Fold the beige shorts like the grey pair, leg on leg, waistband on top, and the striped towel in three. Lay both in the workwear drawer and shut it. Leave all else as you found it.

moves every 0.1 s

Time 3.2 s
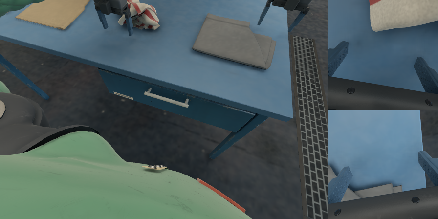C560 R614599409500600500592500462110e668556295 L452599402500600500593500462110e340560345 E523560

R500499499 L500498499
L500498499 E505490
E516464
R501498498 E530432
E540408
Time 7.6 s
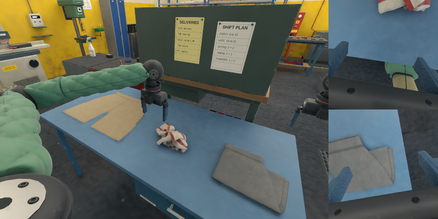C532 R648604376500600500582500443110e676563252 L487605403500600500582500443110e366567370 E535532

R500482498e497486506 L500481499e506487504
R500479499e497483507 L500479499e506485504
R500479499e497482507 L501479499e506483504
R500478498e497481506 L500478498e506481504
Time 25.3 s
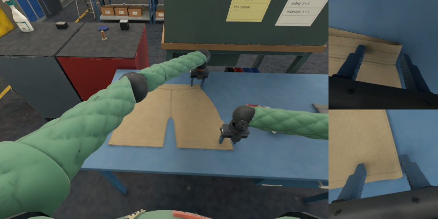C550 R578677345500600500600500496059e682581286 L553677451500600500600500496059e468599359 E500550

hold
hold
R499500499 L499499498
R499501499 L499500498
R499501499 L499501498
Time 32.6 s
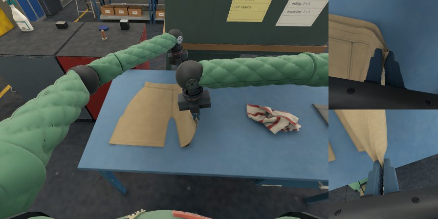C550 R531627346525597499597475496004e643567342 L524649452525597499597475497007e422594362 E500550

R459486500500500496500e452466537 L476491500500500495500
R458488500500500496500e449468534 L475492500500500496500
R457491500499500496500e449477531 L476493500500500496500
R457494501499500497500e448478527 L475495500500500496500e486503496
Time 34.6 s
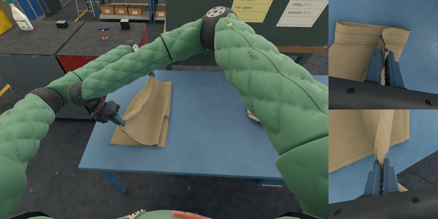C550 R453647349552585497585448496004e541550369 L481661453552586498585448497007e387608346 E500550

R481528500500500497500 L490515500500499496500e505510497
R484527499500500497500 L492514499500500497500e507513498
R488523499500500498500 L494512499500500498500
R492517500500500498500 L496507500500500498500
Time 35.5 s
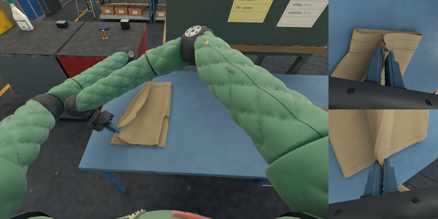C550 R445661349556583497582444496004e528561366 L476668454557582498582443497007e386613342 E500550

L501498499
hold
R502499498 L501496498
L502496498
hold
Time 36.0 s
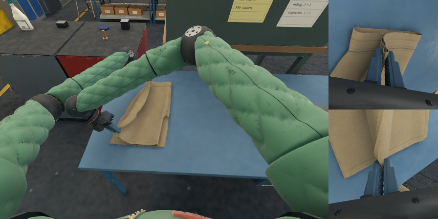C550 R446661349556583497583444497004e528561366 L477668453557582498582443497007e386612342 E500550

hold
hold
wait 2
R506494499 L504496499500500501500
R513489498500500501500 L507494499500500502497
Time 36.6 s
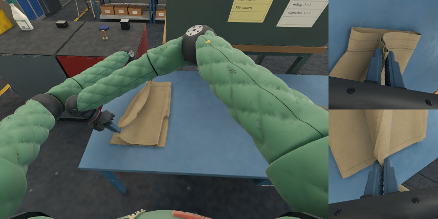C550 R447660349556583497583444496004e529561366 L478667453556583498583444497007e387612342 E500550

R520483498500500502500e519489505 L512491499501500503500
R524480498500500503500 L515489499501500503500
R526478498500499504500 L516488499500500503500
R527478498500500504500 L516489498500500503500
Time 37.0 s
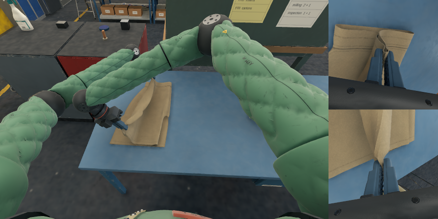C550 R457653349552585498585448497004e540555369 L483664453552585498585448497006e389610345 E500550

R527478498500500503500 L516488499500500504500
R526479498500500503500 L516488499500500504500
R526479498500500503500e530485502 L517488499500500504500
R527479498500500503500e531485501 L517488498501499503500
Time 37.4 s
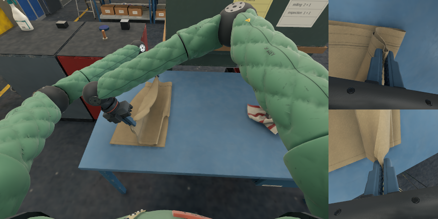C550 R467644348548588499588452497004e553547370 L489660453547588498588453497006e392607348 E500550

R527479498500500503500 L517487498501500503500e517492511
R528479497500500503500 L518487498500500503500
R528479497500500503500 L519487498500500504500
R528480497500500503500 L518488498500500504500
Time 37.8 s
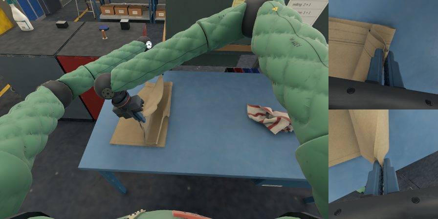C550 R479636348543590499590457497004e568541370 L497655453543590499590457497006e396604351 E500550

R527480498500500503500 L518486499501500503500
R527480498500500503500 L518487498500500503500
R528481498500501503500 L519487498500500503500
R528480498500501503500 L519487498500500504500
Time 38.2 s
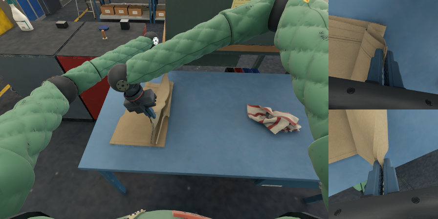C550 R490628348539592499592461496004e583535368 L504650453539592499592461497005e401600354 E500550

R528480497500500503500 L520487498501500504500
R528481497500500503500 L520487498501500503500
R523485497500500503500e531492490 L515488498500500503500
R517488498e523494493 L512491498e519492508
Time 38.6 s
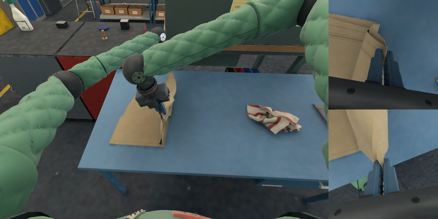C550 R500621347535594499594465497004e597530364 L510645452534594499594466497005e406597358 E500550

R508493498 L506495498
R502497499 L501497499
hold
hold
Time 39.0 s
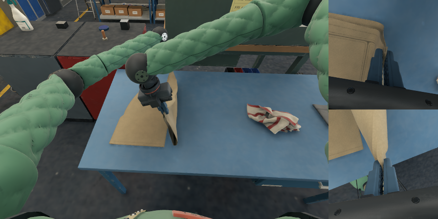C550 R501621347535594499594465497004e600530363 L512646452534594499594466497005e408596358 E500550

hold
hold
hold
L499498499
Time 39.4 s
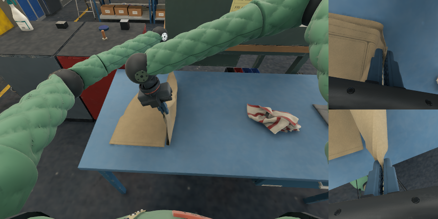C550 R501621347535594499594465497004e600530363 L511646452534594499594466497005e407596358 E500550

L499498499
hold
hold
hold
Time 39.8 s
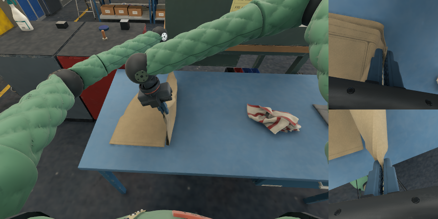C550 R501621347535594499594465497004e600530363 L511646452534594499594466497005e407596358 E500550

hold
hold
hold
hold
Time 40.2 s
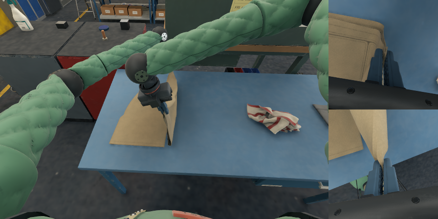C550 R501621347535594499594465497004e600530363 L511645452534594499594466497005e407596358 E500550

hold
hold
hold
hold
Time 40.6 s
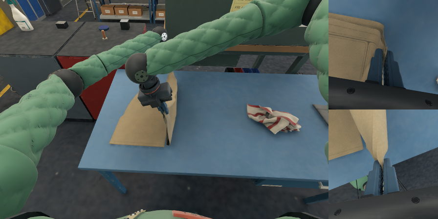C550 R501621347535594499594465497004e600530363 L511646452534594499594466497005e407596358 E500550

hold
hold
hold
hold
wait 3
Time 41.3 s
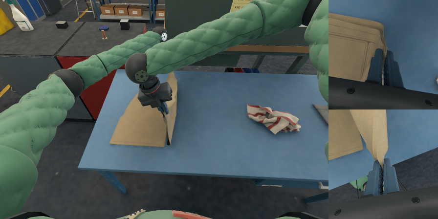C550 R501621347535594499594465497004e600530363 L511645452534594499594466497005e407596358 E500550

R495502499 L497499498500500500507
R491504499500500499500 L495500498500500499500
R492503499 L496500498e503497502
Le503488505
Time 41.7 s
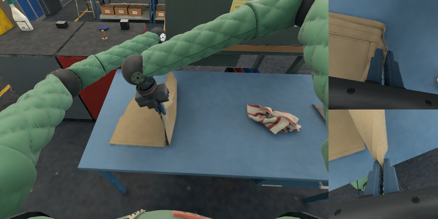C550 R499622347536593499593464497004e597530364 L510646452535594499593465497006e406595358 E500550

L500498499e505483507
R497500498 L498499499500500500490e505490504
R488507498500500499500 L493502498500500498500e502505499
R480513499499500498500 L489505498500500497500e500513496
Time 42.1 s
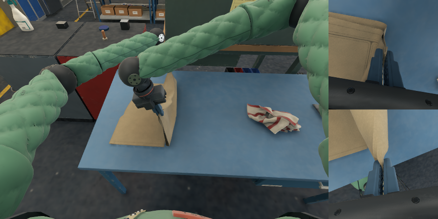C550 R495624347537593499593463497004e593532366 L508647452537593499593463496005e402591359 E500550

R476516500499500497500 L486507499500500497500
R476516501500500497500 L486508499500500497500
R478517500500500497500 L487509499500500496500
R480517499500500497500 L489508499500500496500
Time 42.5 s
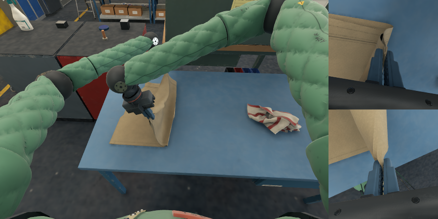C550 R486632348541591498591459497004e581537368 L503651452542591498591458497005e399595355 E500550

R480518499500500497500 L490508499500500497500
R481518499501500497500 L490510499500500497500
R481518500501500497500 L489510500500499497500
R480519500500499497500e468515502 L489510501500499497500
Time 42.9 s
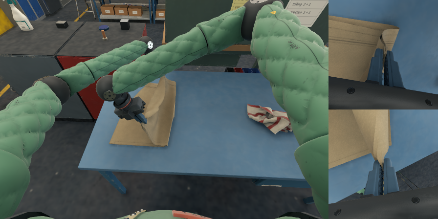C550 R477640348546589498589454497004e568543370 L498656452546589499589454497005e395599353 E500550

R480519500500499497500 L489510500500500497500e503510497
R481518500500500497500 L490510500500500496500e503508497
R481518500500500497500 L490508500500500496500
R481519499500500497500 L490510499500500497500
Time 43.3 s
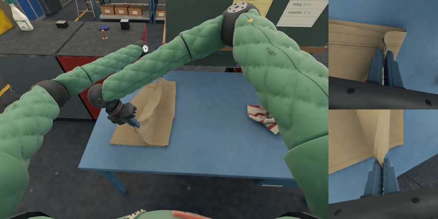C550 R469649348550586498586450497004e556548371 L493661452550586498586450497005e392602350 E500550

R481518499500500497500 L489509499500500497500
R481518500500500497500 L489508500500500497500
R481518500500500498500 L489508500500500497500
R480518499500500498500 L489509500500500497500
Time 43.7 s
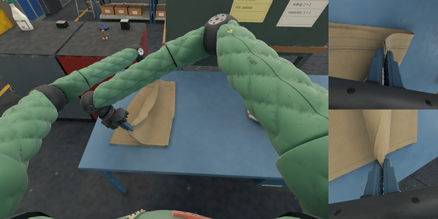C550 R461657349554584498584446497004e544555370 L488665453554584498584446497005e390606348 E500550

R481518499500500497500 L489510500500500496500
R481519500500500497500 L489509500500500496500
R481519500500500497500 L489508500500500497500
R481519499500500497500 L489509500500500497500
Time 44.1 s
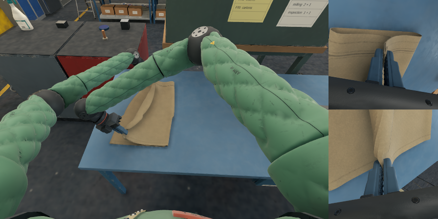C550 R453666349558581497581442497004e533562367 L484670453558582498581442497005e388609345 E500550

R481518500501500497500 L489509500500499497500e505506499
R482517500500499498500 L490508500500499497500e504501501
R486513499500499498500 L492505500500500497500
R492508499 L496503500
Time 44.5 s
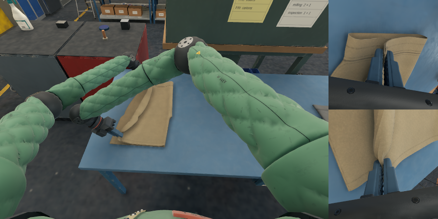C550 R446673349561579498579439498004e524569364 L480674453561579498579439497005e387610344 E500550

R496504498
R500500499 L501498499
hold
hold
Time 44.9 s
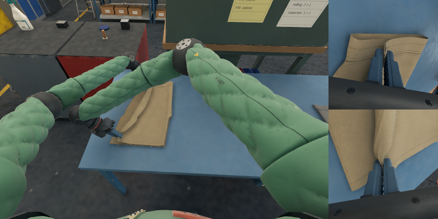C550 R445674349561579498579439498004e522570363 L479674453561579498579439497005e386611343 E500550

hold
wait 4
R501498499500500500516 L501498499501500500515
hold
hold
